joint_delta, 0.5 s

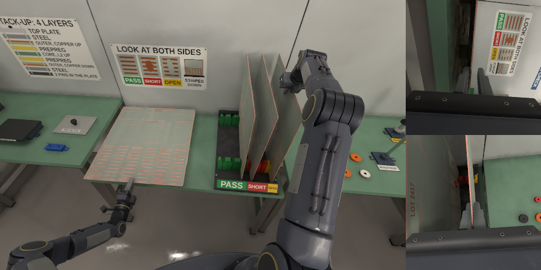R joints 20 47 -16 40 1 54 -13, 671 -551 420, 47 -17 -87, -33 -94 0, 2. L joints 51 105 28 67 -77 -56 -109, 620 202 49, 95 -32 0, 0 0 100, 15. Torso joints 591. Base. Head -14 47. Camera 52 -20 924, 66 -16 -73, -24 -97 0

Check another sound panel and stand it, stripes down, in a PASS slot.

R500496501508500494499522 L501503501499502499496507 B500500500 E500500
